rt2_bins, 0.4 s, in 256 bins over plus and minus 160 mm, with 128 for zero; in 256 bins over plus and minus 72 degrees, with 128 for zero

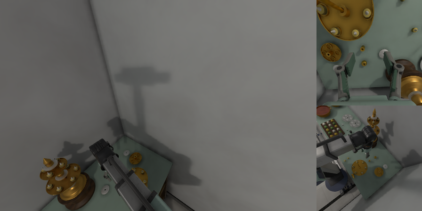R 152 603 211, 0 -15 -99, -100 4 -1, 64. Base. Camera 31 216 909, 71 43 -56, 52 -85 0

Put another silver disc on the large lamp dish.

0 135 152 130 135 128 98 86 128 128 128
